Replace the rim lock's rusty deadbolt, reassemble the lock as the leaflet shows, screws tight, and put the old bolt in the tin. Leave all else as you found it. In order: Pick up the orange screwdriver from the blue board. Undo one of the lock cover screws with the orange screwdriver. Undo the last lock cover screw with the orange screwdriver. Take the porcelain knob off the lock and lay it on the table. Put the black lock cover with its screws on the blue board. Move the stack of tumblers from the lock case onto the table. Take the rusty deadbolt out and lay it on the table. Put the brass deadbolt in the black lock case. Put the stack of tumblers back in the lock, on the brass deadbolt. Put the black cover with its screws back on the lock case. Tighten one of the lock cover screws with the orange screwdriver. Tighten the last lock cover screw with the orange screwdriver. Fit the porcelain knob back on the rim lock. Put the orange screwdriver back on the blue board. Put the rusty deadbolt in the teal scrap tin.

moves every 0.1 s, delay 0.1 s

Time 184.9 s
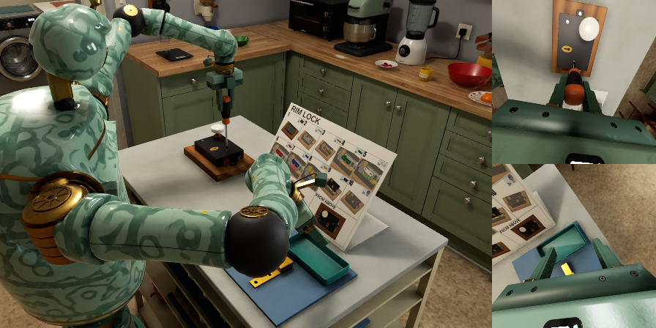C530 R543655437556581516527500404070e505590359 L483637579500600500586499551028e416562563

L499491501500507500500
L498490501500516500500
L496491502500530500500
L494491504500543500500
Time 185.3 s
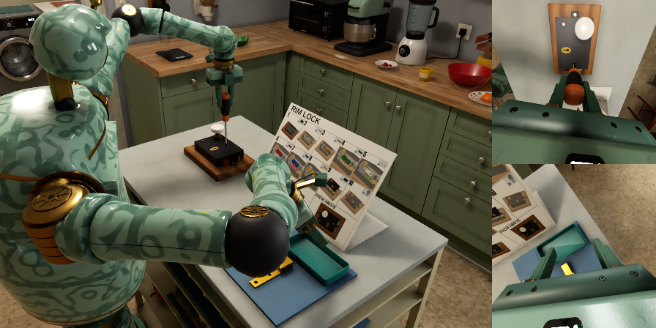C530 R543654437556581516527500404070e505590359 L483634580500600500596500527028e414563564

L492492506500549500500
L492493506500551500500
L491494506500553500500e489518510
L491495507500553500500
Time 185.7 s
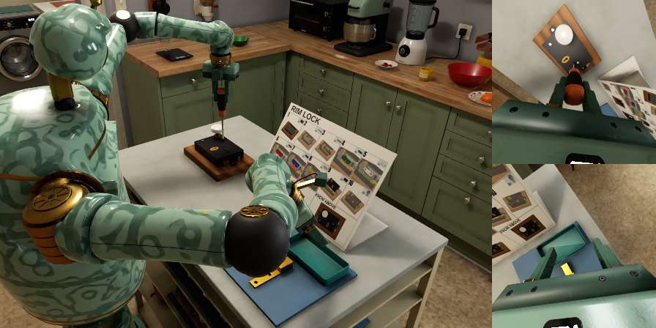C530 R543655437556581516527500404070e505590359 L479631583500600500588500452028e408569568

L490497508500552500500
L490497507500552500500
L490497507500553500500
L490498507500552500500
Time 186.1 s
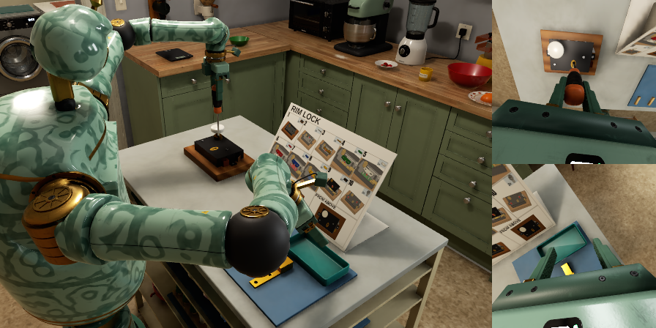C530 R543654437556581516527500404070e505590359 L475629586500600500527500404028e404575571

L490499507500552500500e491517506
L490499507500552499500
L490499508500553499500
L490500507500553500500
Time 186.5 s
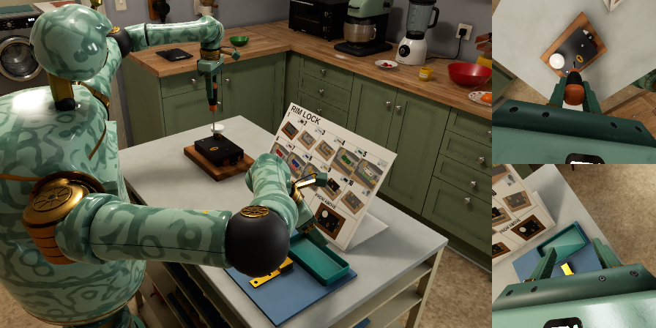C530 R543655437556581516527500404070e505590359 L470629589500600500449500414028e400582573

L491500507500553500500
L491501507500552500500
L490501507500552500500
L490502507500552499500e491512502
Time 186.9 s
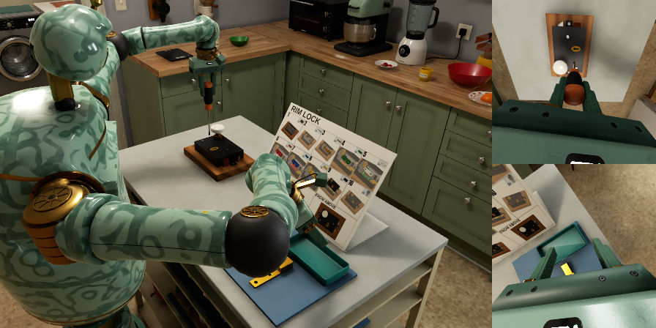C530 R543655437556581516527500404070e505590359 L466630593500600500403499477028e397585574

L490503507500552499500e492512502
L491504507501552500500e494512502
L492505506501552499500e493509501
L492506505500552499500e493507501
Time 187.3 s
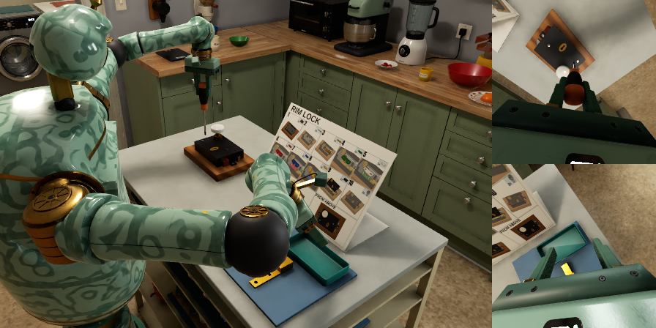C530 R543655437556581516527500404070e505590359 L462632596500600500415500553028e394590574

L494506504500551500500e496506501
L496507503500547500500
L498506501500535500500
L499503500500522500500
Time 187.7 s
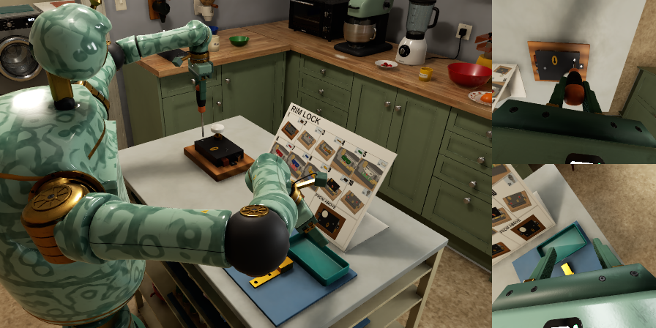C530 R543655437556581516527500404070e505590359 L461635597500600500468500595028e393592575

L499501500500511500500
hold
hold
hold
L499502499
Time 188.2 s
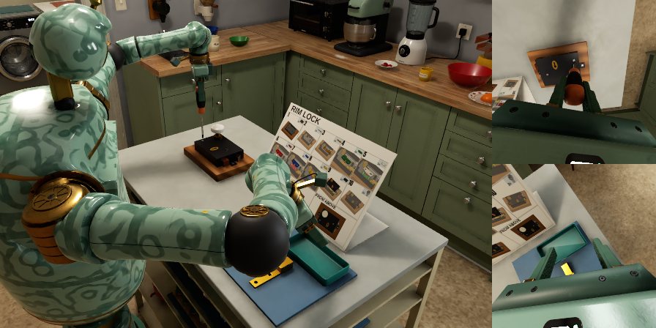C530 R543655437556581516527500404070e505590359 L460636597500600500477500597028e393592575

L499506498
L499508498
L499508499500497500500
L499505500500476500500
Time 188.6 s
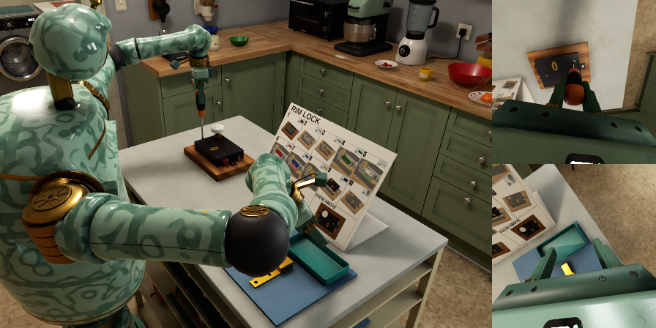C530 R543654437556581516527500404070e505590360 L460638597499600500475500597028e392593575

L500504501500454500500
L500503501499445500500
L500503501499443500500
L499503501500442500500
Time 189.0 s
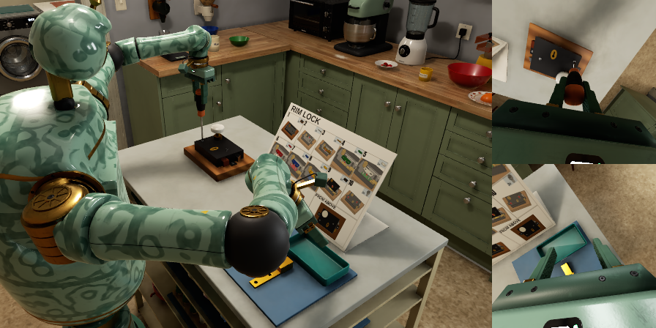C530 R543655437556581516527500404070e505590360 L460638597500600500415500553028e392592575

L499503501500442500500
L499503501500442500500
L499503501500443500500
L499503501500443500500
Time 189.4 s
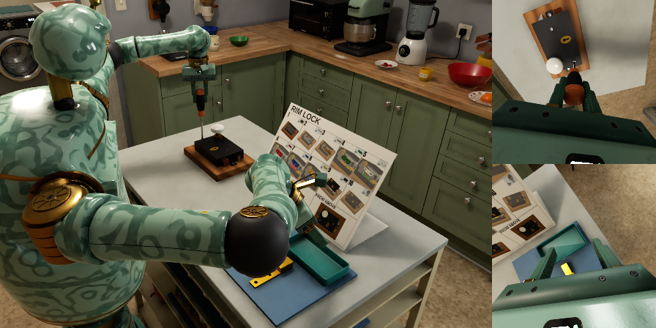C530 R543655437556581516527500404070e505590359 L460638597500600500405500469028e392591574

L499503500500442500500e498501500
L499503500500442500500
L499503500499442500500
L499503500499442500500e498501500
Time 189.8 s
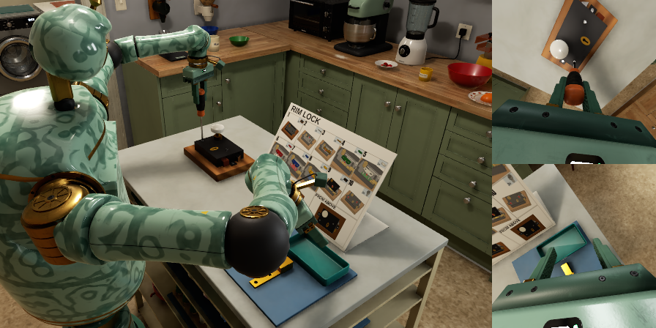C530 R543655437556581516527500404070e505590359 L460638597500600500463500407028e391590574

L499503500500442500500
L499503500500442500500
L499503500500442500500
L499503499500442500500e498501500
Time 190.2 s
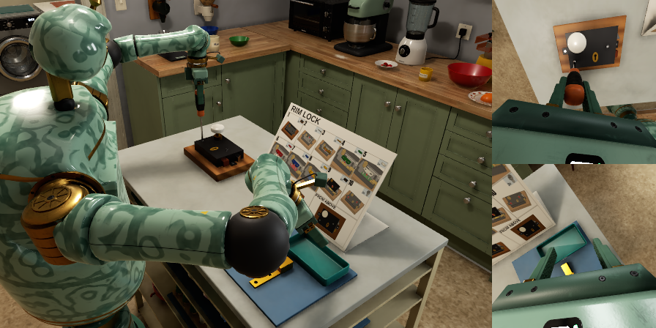C530 R543654437556581516527500404070e505590359 L459638597500600500547500412028e391589574

L499503499499442500500
L500503500499443500500
L500504500499443500500e500499500
L500504499500442500500
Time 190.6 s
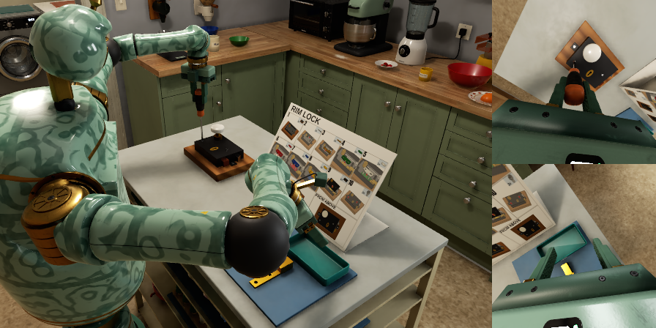C530 R543654437556581516527500404070e505590359 L459638597500600500598500479028e391588574

L500504499500446500500
L500504500499466500500
L500504501499488500500
hold
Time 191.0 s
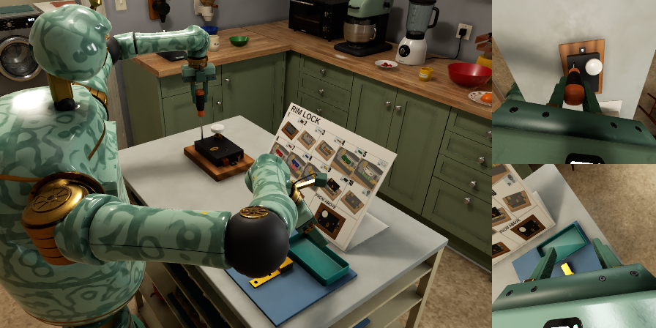C530 R543655437556581516527500404070e505590359 L460638596500600501596500529028e391587574

L499504500
L499503500
L499500500499503500500
L499497501499511500500
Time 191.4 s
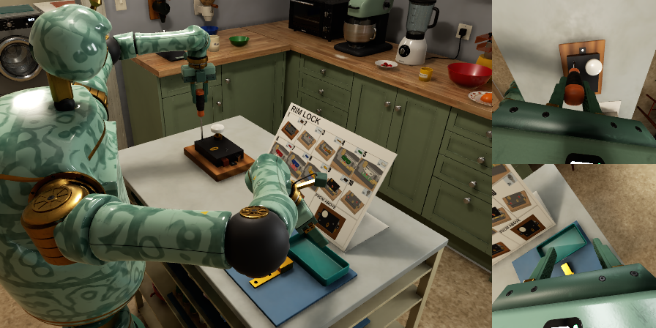C530 R543655437556581516527500404070e505590359 L460638596500600500596500528028e391587574

L498496500500529500500
L498497500500547499500e498507501
L499499500500555499500
L499500501500556500500
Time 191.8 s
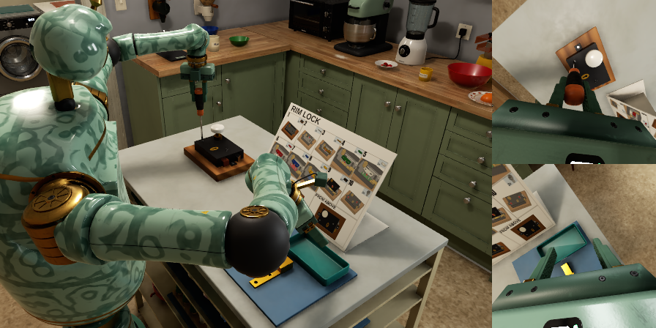C530 R543654437556581516527500404070e505590359 L459638597500600500594500467028e390589574

L500500501500556500500
L500499501500557500500
L500499501501556500500
L500499501501557499500e500505501
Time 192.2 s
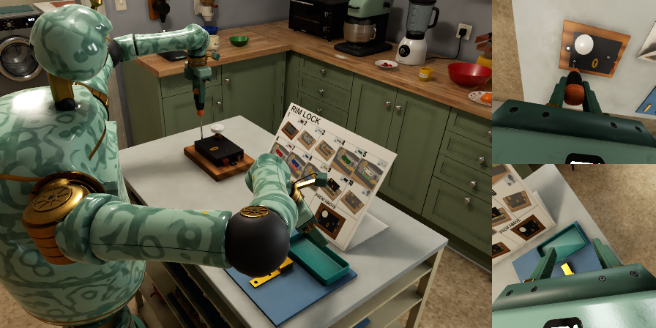C530 R543654437556581516527500404070e505590359 L459638597500600500536500407028e391589574

L500500500500557499500
L500500500500556500500
L501499500500556500500
L501499500500556500500
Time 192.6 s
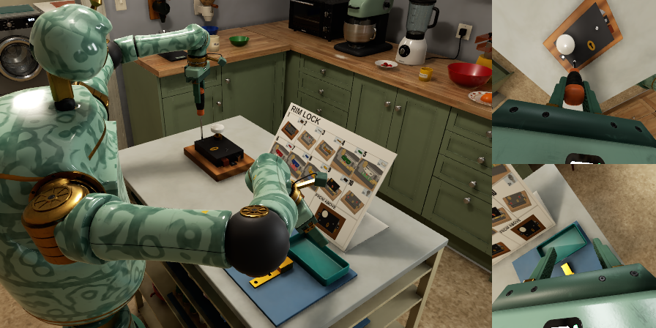C530 R543655437556581516527500404070e505590359 L459638598500600500453500412028e391590574

L501499500500557499500
L501499500500556499500e500505501
L500500499500556499500
L500500499500557499500
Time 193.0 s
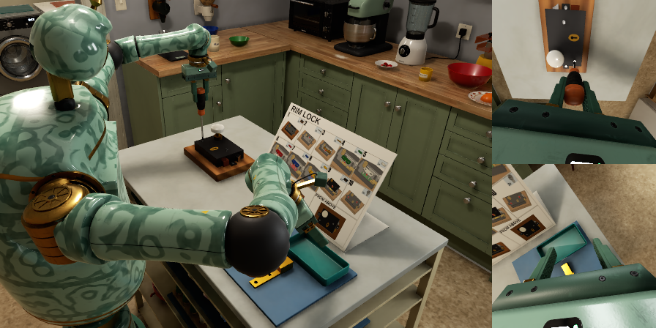C530 R543654437556581516527500404070e505590359 L460638598500600500402500478028e392592575

L501499499501557499500
L501499498501556499500
L500499498500556500500
L499499499500557500500
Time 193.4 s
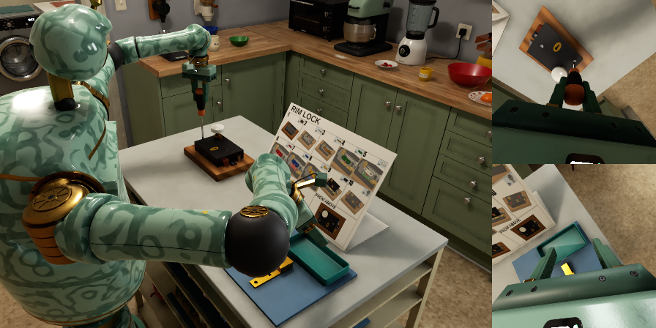C530 R543655437556581516527500404070e505590359 L460638597500600500420500560028e392592575

L499499499500556499500
L499500499500552499500
L499502499500533500500
L500504499500507500500
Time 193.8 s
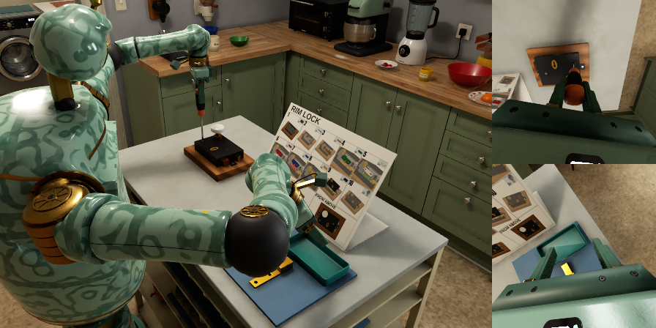C530 R543654437556581516527500404070e505590359 L460638597500600500478500598028e392592575

L500503500500478500500e501503501
L500502501500454500500
L500502501499444500500
L500503501500441500500
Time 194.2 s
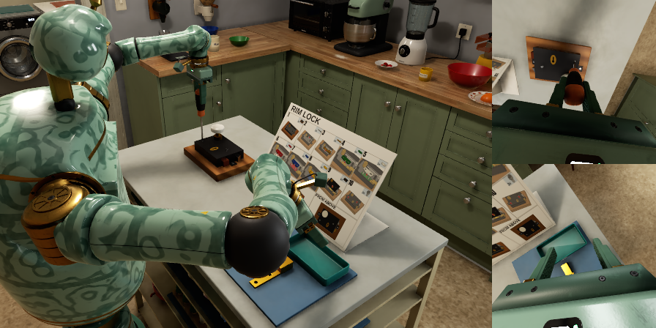C530 R543655437556581516527500404070e505590359 L460638597500600500430500572028e392592575

L500503501500441500500
L499503501500442500500e499502501
L499503502500441500500
L499503502500441500500
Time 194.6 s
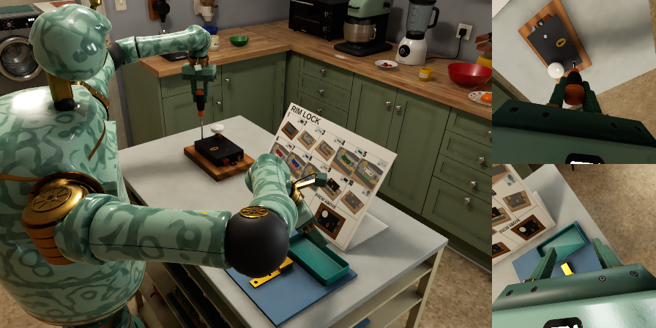C530 R543654437556581516527500404070e505590359 L460638597500600500400500492028e392592575

L499503501500441500500
L499503501500441500500
L498503501500442500500
L498503501500441500500e496503500
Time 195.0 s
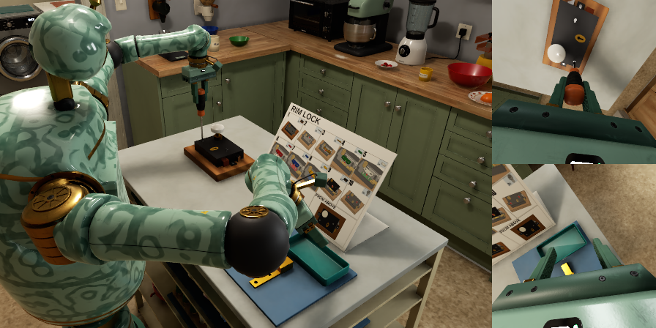C530 R543655437556581516527500404070e505590359 L460638597500600500442500418028e392590574

L498503500500441500500
L499503500500441500500
L499503500500441500500
L499503500500441501500e498502500
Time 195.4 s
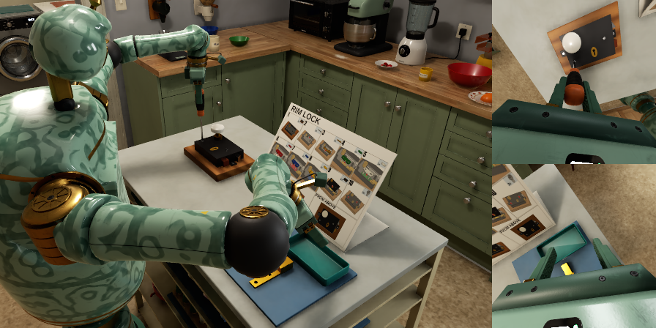C530 R543654437556581516527500404070e505590359 L459638597500600500526500403028e391590574

L499503500500441501500
L499503499500442500500
L499503499500442500500
L499503500500441500500
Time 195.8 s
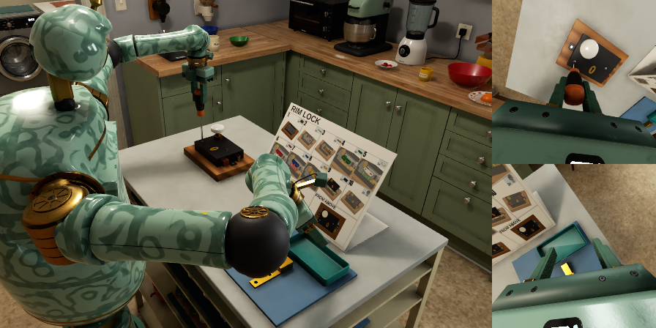C530 R543654437556581516527500404070e505590359 L459638597500600500590500457028e391590574

L500503500499441501500e500499500
L500503500500445501500
L499503500500465500500
L499503500500487500500
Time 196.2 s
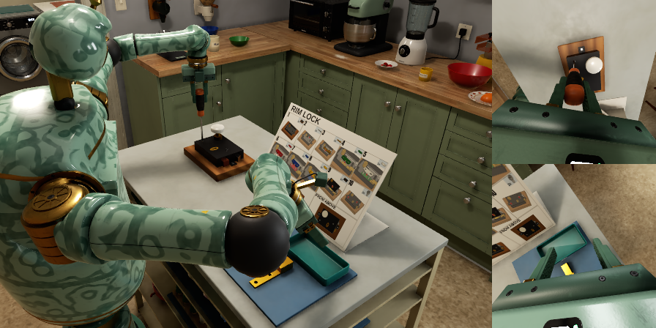C530 R543655437556581516527500404070e505590360 L459638596500600500596500528028e391589574

hold
hold
L499499500500503500500
L499496500500511500500
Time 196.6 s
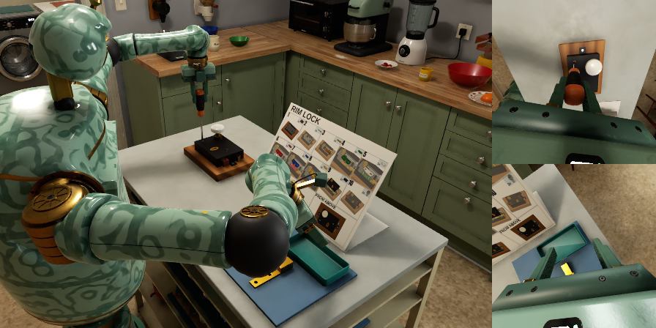C530 R543655437556581516527500404070e505590359 L459638596500600500596500528028e390589574

L499496501500529500500
L498499501500547500500
L499500500500555500500
L499499501500556500500
